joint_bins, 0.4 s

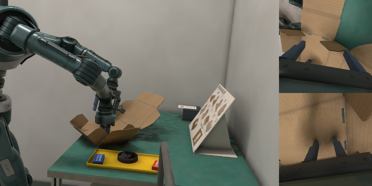R joints 61 36 -98 86 66 -64 53, 439 -177 775, 1 0 -100, 8 -100 0, 40. L joints 80 -5 -119 41 116 -75 136, 506 1 862, -25 -1 -97, 97 7 -25, 110. Torso joints 472. Base. Camera -43 -1393 1251, 47 86 -19, 88 -46 6

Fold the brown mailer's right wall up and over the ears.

127 127 128 127 128 129 127 92 143 149 120 199 114 157 173 254 129 128 128 128
